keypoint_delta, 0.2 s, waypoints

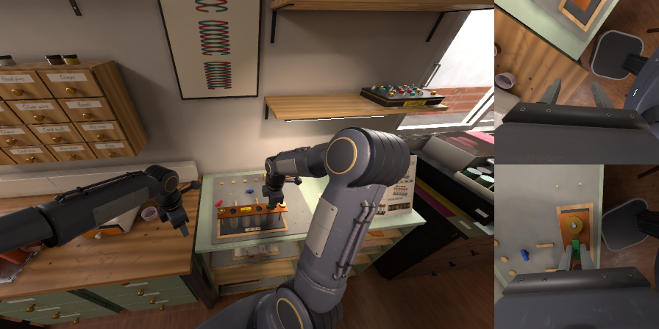R 106 590 445, 0 100 0, 12 0 -99, 14. L -228 534 316, 0 100 0, 60 0 -80, 60. Base. Camera 738, 0 63 77, 100 0 0

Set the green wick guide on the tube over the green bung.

R500502499501500496500500506 L500500500 B500500500
